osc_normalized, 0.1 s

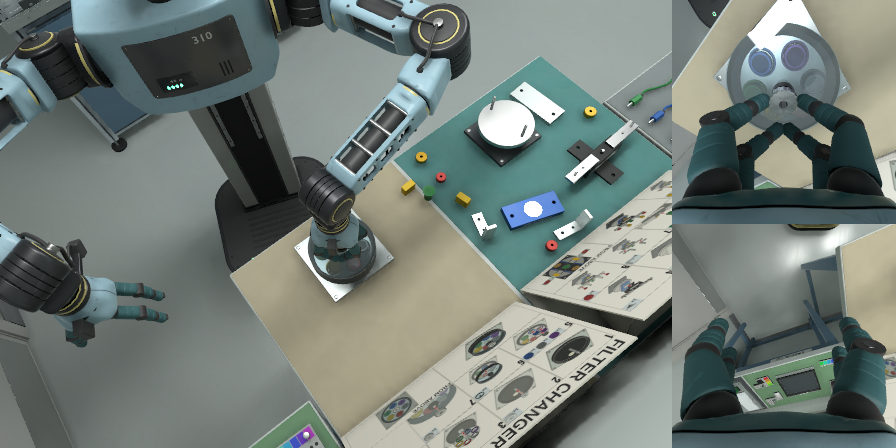R 527 -215 234, 0 0 -100, 0 100 0, 112, tips 19 -66 131, 19 66 131, -19 66 131, -19 -66 131. L 462 158 78, 0 0 -100, 35 94 0, 25, tips 19 20 131, 19 -22 131, -19 -7 131, -19 5 130. Base. Camera 827 139 995, -41 3 -91, 28 96 -10

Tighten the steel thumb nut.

[0.000, 0.000, 0.000, 0.000, 0.000, 0.000, -1.00, 0.000, 0.000, 0.000, 0.000, 0.000, 0.000, 0.000, 0.000, 0.000, 0.000, 0.000, 0.000, 0.000, 0.000, 0.000, 0.000, 0.000, 0.000, 0.85, 0.000, -0.076, -0.042, 0.000, 0.109, -0.073, 0.000, 0.097, -0.089, 0.000, -0.095, -0.089, 0.000, 0.000, 0.000]
